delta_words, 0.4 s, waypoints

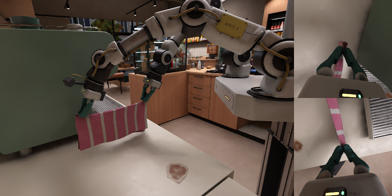R -19 190 651, -44 89 -15, -56 -14 82, 0. L -232 188 500, -44 88 -15, -55 -14 82, 2. Camera 364, -1 28 96, 100 5 0

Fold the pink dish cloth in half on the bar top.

R right 55 up 1 near 63 tipnear 4 ccw 1 tipright 4 open 1 L right 53 up 1 near 61 tipnear 4 ccw 1 tipright 4 close 1
